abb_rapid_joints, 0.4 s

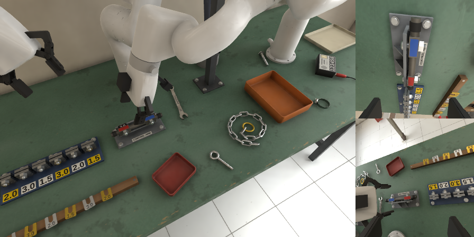R joints -57 -32 -5 141 28 81 -67, 291 -523 284, 38 36 -85, 5 -93 -36, 89. L joints 34 52 50 83 -52 41 -156, 300 -350 131, 10 -40 -91, 96 28 -2, 89. Camera 715 -305 591, -59 13 -79, 26 96 -4
T_ROB_R: MoveAbsJ [-57.2,-32.3,-4.7,140.7,28.2,81.1,-66.6], vmax, fine, tool0;
T_ROB_R: g_MoveTo 89.0;
T_ROB_L: MoveAbsJ [34.2,52.5,50.4,82.8,-51.9,41.4,-155.8], vmax, fine, tool0;
T_ROB_L: g_MoveTo 89.0;

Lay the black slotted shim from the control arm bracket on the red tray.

T_ROB_L: MoveAbsJ [34.4,55.1,53.4,81.4,-57.4,40.2,-156.7], vmax, fine, tool0;
